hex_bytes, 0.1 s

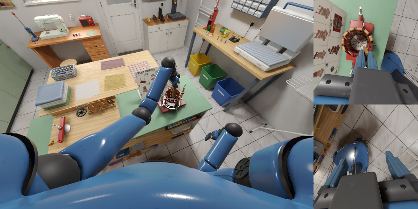R 402 754 195, 0 100 0, 94 0 -35, 94. L 134 559 535, 32 94 15, 40 1 -92, 9. Base. Camera 1704, 0 83 56, 100 0 0

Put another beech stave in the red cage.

80080080080080080000083D8588377EF7F6801FFF800800800
